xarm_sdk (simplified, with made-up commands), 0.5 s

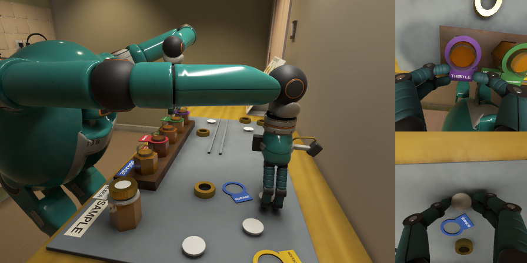R 694 -169 25, 0 0 -100, 12 -99 0, 41, tips 0 -28 145, 12 30 146, -12 29 146. L 336 177 75, -1 2 -100, 16 -99 -2, 35, tips 0 27 130, 12 -25 131, -12 -25 131. Base. Camera 664 -628 330, -26 90 -36, 96 29 2
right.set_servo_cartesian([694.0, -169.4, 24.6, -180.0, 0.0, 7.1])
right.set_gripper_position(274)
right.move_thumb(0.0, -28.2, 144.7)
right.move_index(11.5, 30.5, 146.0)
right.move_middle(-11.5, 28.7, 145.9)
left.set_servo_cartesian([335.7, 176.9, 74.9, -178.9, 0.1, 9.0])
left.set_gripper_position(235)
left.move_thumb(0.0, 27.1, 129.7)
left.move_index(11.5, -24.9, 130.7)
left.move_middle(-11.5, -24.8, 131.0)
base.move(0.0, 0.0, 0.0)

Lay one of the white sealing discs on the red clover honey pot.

right.set_servo_cartesian([694.0, -168.3, 22.7, -179.8, 0.5, 7.1])
right.set_gripper_position(224)
right.move_thumb(0.0, -24.4, 145.5)
right.move_index(11.5, 26.5, 147.1)
right.move_middle(-11.5, 24.0, 146.4)
left.set_servo_cartesian([336.0, 177.2, 76.7, -178.5, 0.0, 8.9])
left.set_gripper_position(247)
left.move_thumb(0.0, 28.6, 129.7)
left.move_index(11.5, -26.4, 130.8)
left.move_middle(-11.5, -26.4, 131.0)
